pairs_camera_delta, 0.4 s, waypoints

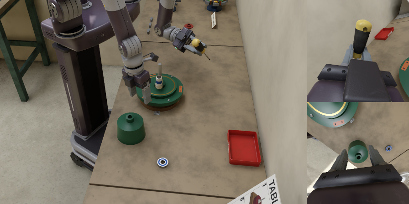R -50 -22 1181, 12 72 68, 75 38 -54, 64. L 205 -226 1339, 72 51 -47, -55 83 5, 29. Base. Camera 944, -1 -74 -67

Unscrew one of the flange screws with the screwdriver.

R: position x=+98 y=-114 z=+27 rotation rx=+10.6 ry=+10.5 rz=-8.9 | L: position x=+0 y=+0 z=+0 grip=-10 | base forward=+0 left=+0 turn_left=+0.0
